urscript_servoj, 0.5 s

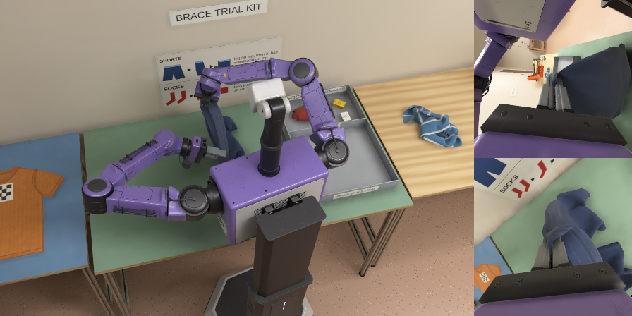R joints 121 9 60 82 86 72 80, 584 12 309, 35 4 -94, -50 -84 -22, 8. L joints 108 69 60 132 0 -60 13, 293 56 333, -40 -86 -31, 13 28 -95, 7. Torso joints 838. Base. Camera -721 463 1770, 55 -25 -80, -40 -91 1
servoj([2.1037, 0.1499, 1.0421, 1.4394, 1.4968, 1.2619, 1.3952]) # right
rq_move(232) # right
servoj([1.8835, 1.2054, 1.0556, 2.3027, -0.0018, -1.0435, 0.2231]) # left
rq_move(237) # left
set_torso([0.838])
set_base([0.000, 0.000, 0.0000])

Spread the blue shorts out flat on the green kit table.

servoj([2.1456, 0.2662, 1.0009, 1.5465, 1.4685, 1.2617, 1.4538]) # right
servoj([1.8483, 1.0538, 1.0962, 2.2243, 0.0663, -1.0628, 0.1881]) # left
rq_move(243) # left
set_base([0.000, 0.000, 0.0771])
